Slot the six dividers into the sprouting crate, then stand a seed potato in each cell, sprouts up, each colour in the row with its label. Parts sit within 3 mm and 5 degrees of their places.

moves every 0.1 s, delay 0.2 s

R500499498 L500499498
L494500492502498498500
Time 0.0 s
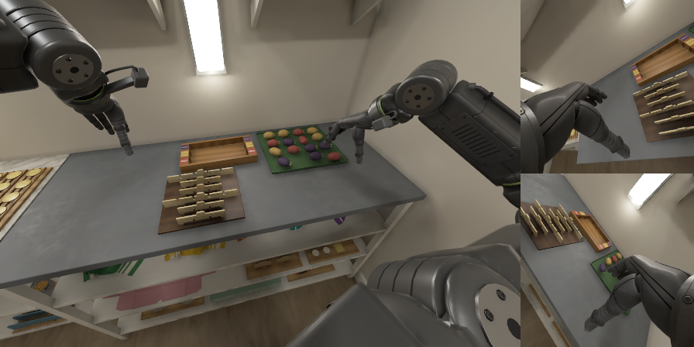C542 R554571355500600500446500584080t513490603i518589604m503590605r489590602l476588586e615561289 L432554341500600500553500415081t513510603i518411604m503410605r489410602l476412586e413506251 E467542

L485502483504496496500
L470505468507492492500
L456507454510488488500e458505447
L446509443512485485500e452511432
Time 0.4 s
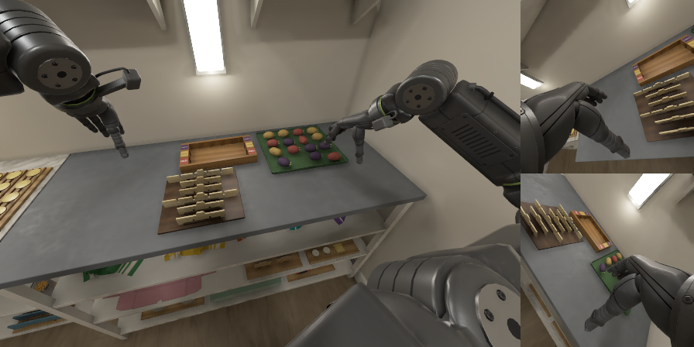C542 R554572355500600500446500584080t513490603i518589604m503590605r489590602l476588586e615561289 L428555337504600504557501418081t513510603i518411604m503410605r489410602l476412586e407506246 E467542

L442510437513483484500e453519423
L441511435513482483500e456529418
L441512435513482483500e462540416
L441513436513482483500e469551415
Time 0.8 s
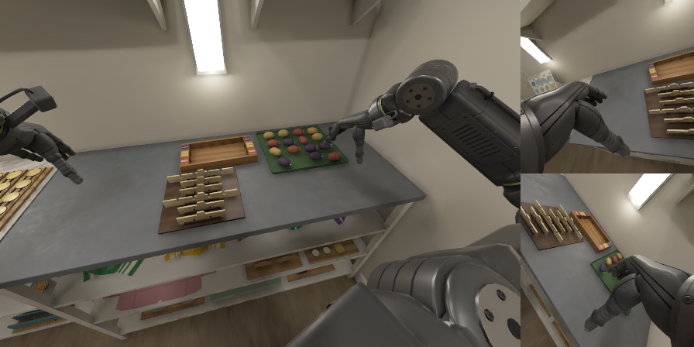C542 R554571355500600500446500584080t513490603i518589604m503590605r489590602l476588586e615561289 L410558319519596521571501430081t513510603i518411604m503410605r489410602l476412586e391511221 E467542

L441513436513483483500e476566416
L441513435514482483500e488570419
L440513434514482483500
L440513434513482483500
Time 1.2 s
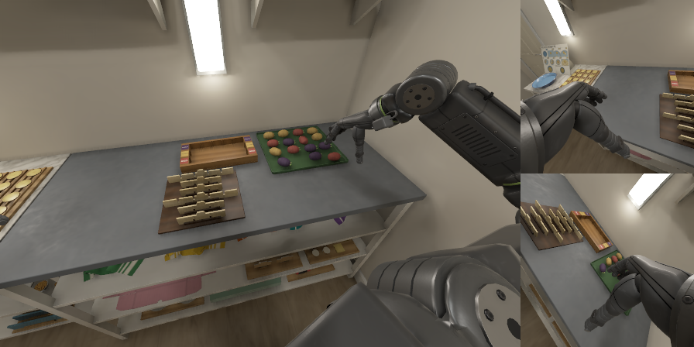C542 R554571355500600500446500584080t513490603i518589604m503590605r489590602l476588586e615561289 L387562296532584544585494448081t513510603i518411604m503410605r489410602l476412586e382531192 E467542

L441514435513482483500
L441514436513482483500
L441514436514482483500
L441514436514482484500e529554467
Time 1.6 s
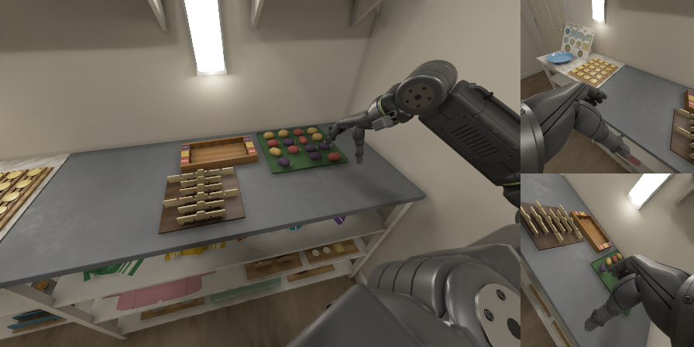C542 R554571355500600500446500584080t513490603i518589604m503590605r489590602l476588586e615561290 L370566278537570561592485463081t513510603i518411604m503410605r489410602l476412586e387555170 E467542

L442514435514482484500e528548475
L442514435514482483500e525540482
L443514435514482483500e521531487
L443514436513482483500e516523492
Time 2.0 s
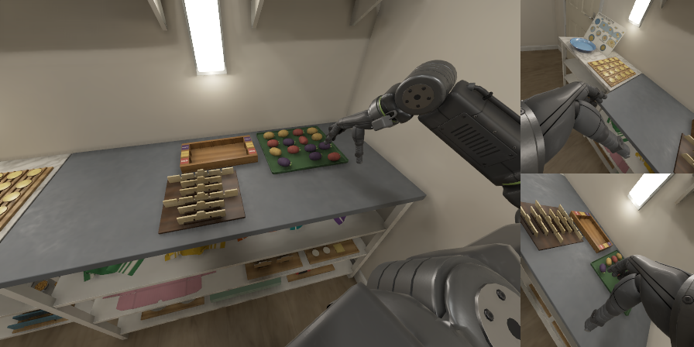C542 R554571356500600500446500584080t513490603i518589604m503590605r489590602l476588586e615561290 L347570255533549581593469480081t513510603i518411604m503410605r489410602l476412586e396572160 E467542

L444513438513482484500e510516496
L451511445512484486500e505510499
L460509455510487489500e502506501
L473506470506491492500
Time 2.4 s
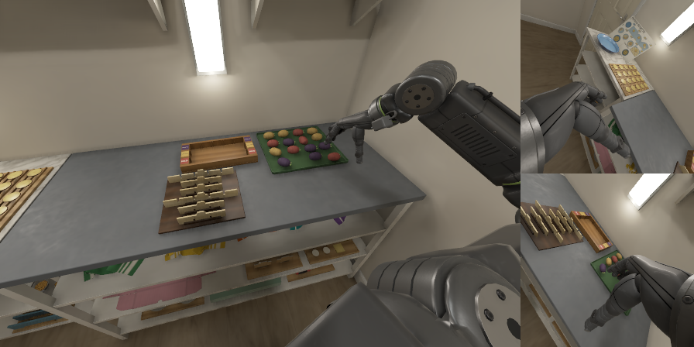C542 R554571356500600500446500584080t513490603i518589604m503590605r489590602l476588586e615561290 L329574236524530592589454492081t513510603i518411604m503410605r489410602l476412586e401578158 E467542

L486503483503495496500
L495501493
R501500500
hold
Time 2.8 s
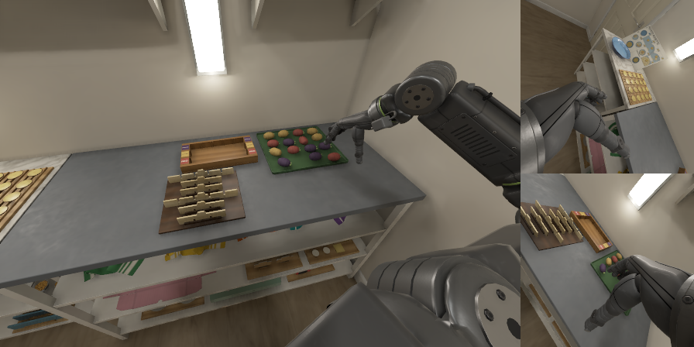C542 R554571356500600500446500584080t513490603i518589604m503590605r489590602l476588586e615561290 L324575230520525595586450495081t513510603i518411604m503410605r489410602l476412586e401579159 E467542

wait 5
B501500500
B508500497
L500499500 B520501491
B534502486
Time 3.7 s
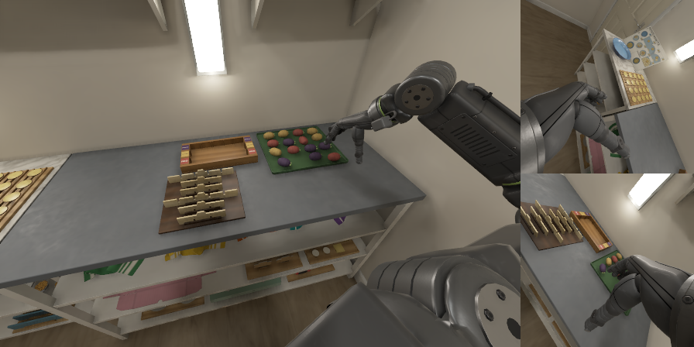C542 R554571356500600500446500584080t513490603i518589604m503590605r489590602l476588586e615561291 L324575230520525595587450495081t513510603i518411604m503410605r489410602l476412586e400579160 E467542

B545502482
L497502505 B552502478
B556502476
B556501477
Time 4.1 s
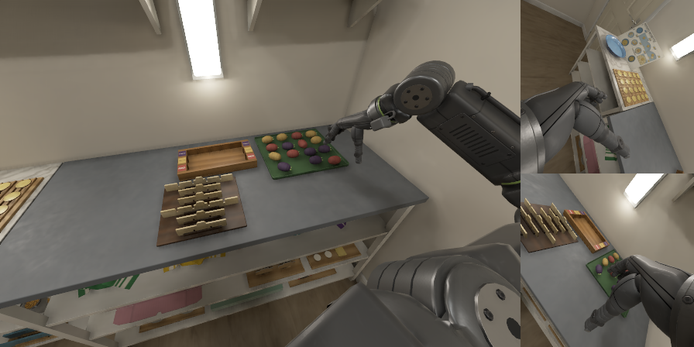C542 R554571356500600500446500584080t513490603i518589604m503590605r489590602l476588586e614561292 L323575230520525595587450495081t513510603i518411604m503410605r489410602l476412586e398579163 E467542

B552501479
B545502481
B535502485
B523501490
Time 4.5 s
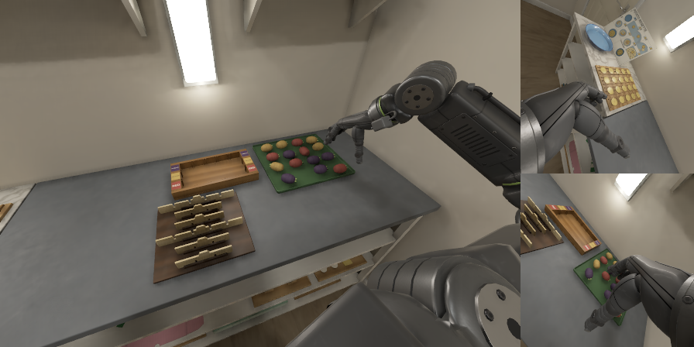C542 R554572355500600500446500584080t513490603i518589604m503590605r489590602l476588586e615561290 L324575230520526595586450495081t513510603i518411604m503410605r489410602l476412586e399579160 E467542

hold
hold
hold
hold
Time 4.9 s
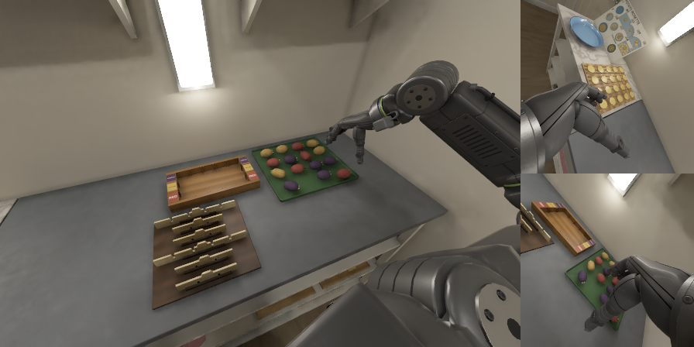C542 R555571355500600500446500584080t513490603i518589604m503590605r489590602l476588586e616561288 L324575229520525595587450495081t513510603i518411604m503410605r489410602l476412586e402579158 E467542

hold
hold
hold
hold
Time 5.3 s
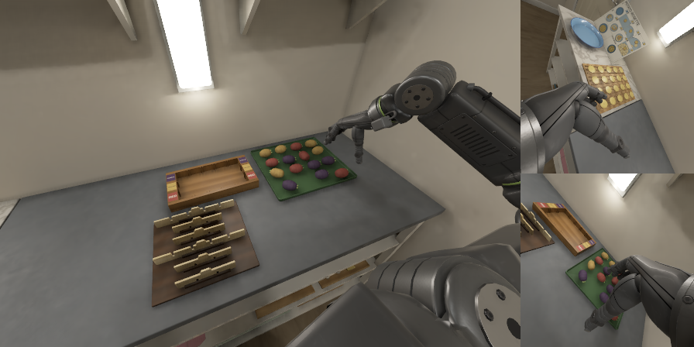C542 R554572356500600500446500584080t513490603i518589604m503590605r489590602l476588586e616561290 L324575230520526595587450495081t513510603i518411604m503410605r489410602l476412586e401579158 E467542

hold
R501502499 L501501499
R500509500e500509500 L500508500e500509500
R500518500e500518500 L500518500e500518500
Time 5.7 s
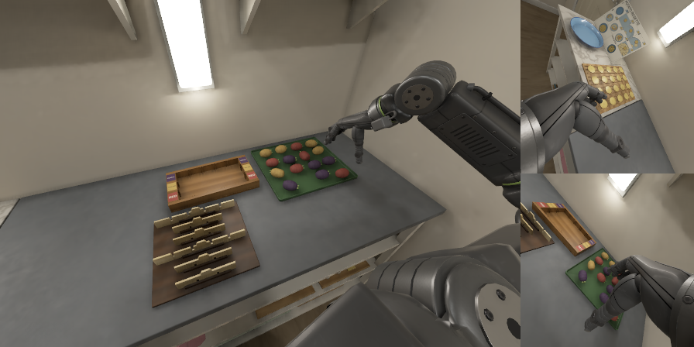C542 R554572356500600500446500584080t513490603i518589604m503590605r489590602l476588586e615561290 L324575230520525595587450495081t513510603i518411604m503410605r489410602l476412586e401579159 E467542

R501526500e500526499 L501526500e500526500
R501530500e500528498 L501530500e501528500
R501530499e501526498 L501529500e501527500
R501527499e500525499 L501526499e500525500
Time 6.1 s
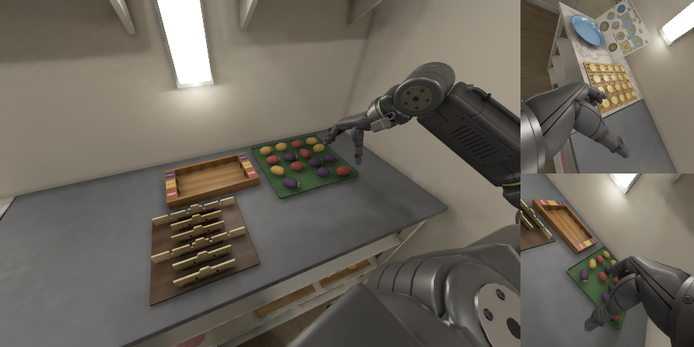C542 R554573356500600500446500584080t513490603i518589604m503590605r489590602l476588586e616561289 L324576230520525595587450495081t513510603i518411604m503410605r489410602l476412586e401580159 E467542

R501520499e500524502 L501520499e499523500
Re499517503 Le498516500
R500504500
hold
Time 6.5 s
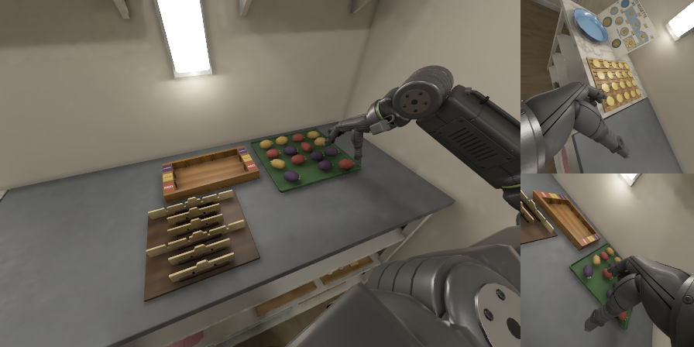C542 R554572356500600500446500584080t513490603i518589604m503590605r489590602l476588586e615561290 L324575230520525595587450495081t513510603i518411604m503410605r489410602l476412586e401579159 E467542

hold
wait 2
Rr500498500
Ri501500500m501500500r500479500l501492504
Ri502500500r501454487l503466504
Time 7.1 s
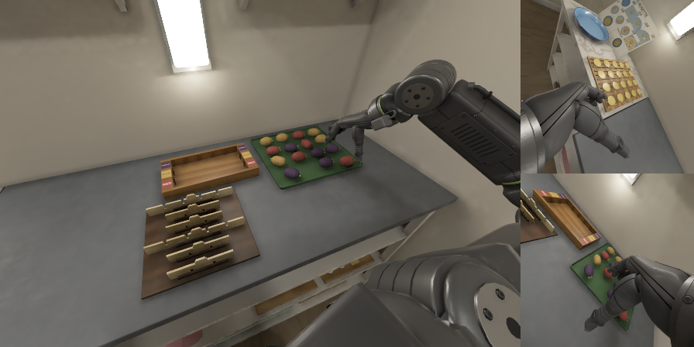C542 R554571356500600500446500584080t513490603i518589604m503590605r489589602l476588586e615561290 L324575230520525595587450495081t513510603i518411604m503410605r489410602l476412586e401579159 E467542

Rm502500500r502451465l506448486
Rr502468455l505457464
Rr501491470l503480464
Rr500499487l500498477
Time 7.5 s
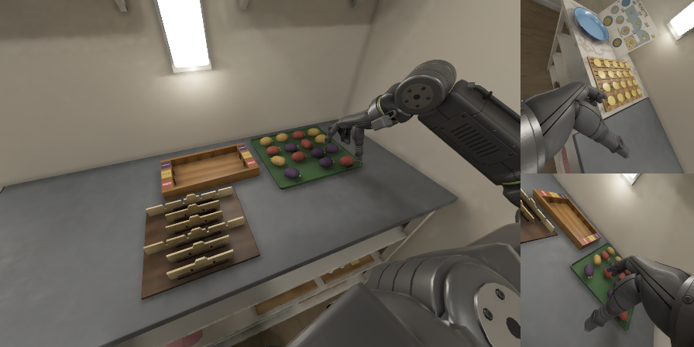C542 R554571356500600500446500584080t513490603i520589604m505590605r491535570l482535573e615561290 L324575230520525595587450495081t513510603i518411604m503410605r489410602l476412586e401579159 E467542

Rr500500496l500500494
Rr500500498l501500498
R501501499r500500499l500500499
R500502498500498500500l500500499
R498505497499496501500l500500499e500505499
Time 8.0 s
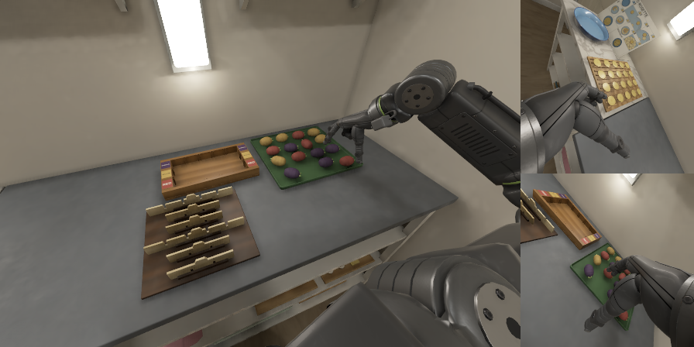C542 R554571356500600500446500584080t513489603i520589604m505590605r491534556l482532551e615561290 L324575230520525595587450495081t513510603i518411604m503410605r489410602l476412586e401579159 E467542

R496507497499493502500e499508500
R494510496498491502500e498512502
R491512494498489503500e497515502
R488514493499486504500e497518501
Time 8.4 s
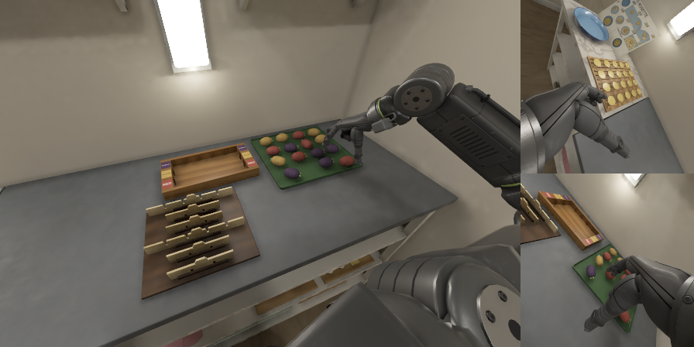C542 R553574355499600499441500581080t513489603i520589604m505590605r491534556l482532551e615563290 L324575230520525595587450495081t513510603i518411604m503410605r489410602l476412586e401579159 E467542

R484516492499483505500e495520503
R479517490499480506500e494523505
R474517489500477508500e491526507
R468517488501474509500e489527510
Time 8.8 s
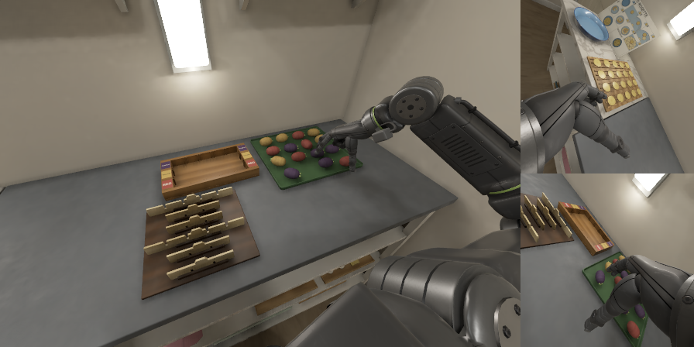C542 R548578353495600497429499571080t513489603i520589604m505590605r491534556l482532551e614570291 L324575230520525595587450495081t513510603i518411604m503410605r489410602l476412586e401579159 E467542

R463515486502472511500e486529512
R457513484504469512500e483528516
R451509482506467514500e479529519
R446506479508464515500e475526524
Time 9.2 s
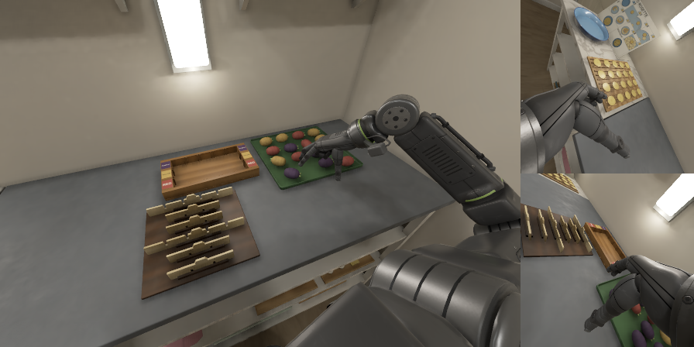C542 R535584348484599495410488542080t513489603i520589604m506590605r491534556l482532551e609578295 L324575230520526595587450495081t513510603i518411604m503410605r489410602l476412586e401579159 E467542

R441501476510462517500e471525527
R439497472511461518500e468522530
R438492468513460518500e464518533
R438488463515459519500e461512536
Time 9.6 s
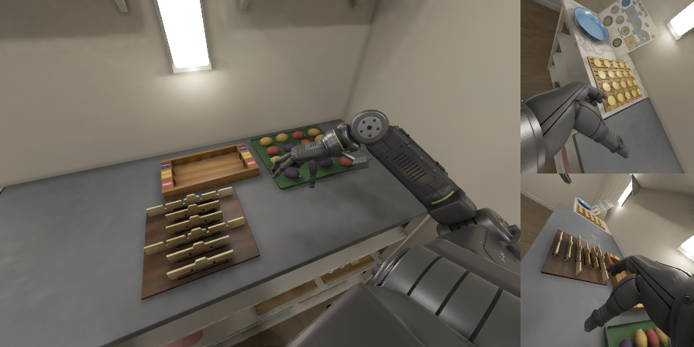C542 R515586340469595495405469498080t513489603i520589604m506590605r491534556l482532551e601586304 L324575230520526595587450495081t513510603i518411604m503410605r489410602l476412586e401579158 E467542

R440485459516458519500e460507537
R443483456517459519500e459499538
R448482453517459518500e459491538
R454483451517460517500e459484537 L501499499
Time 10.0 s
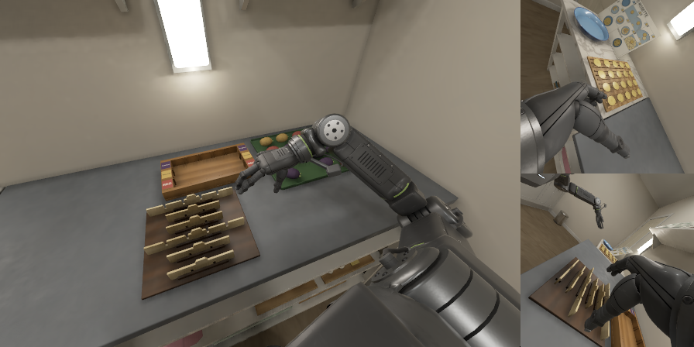C542 R494581327453588493426457449080t513489603i520589604m506590605r491534556l482532551e588589317 L324575230520526595587450495081t513510603i518411604m503410605r489410602l476412586e401579158 E467542

R461486451517462515500e461477534
R468489453517464514500e463472531
R474493455517466512500e466466528
R480496459516468510500e469463525
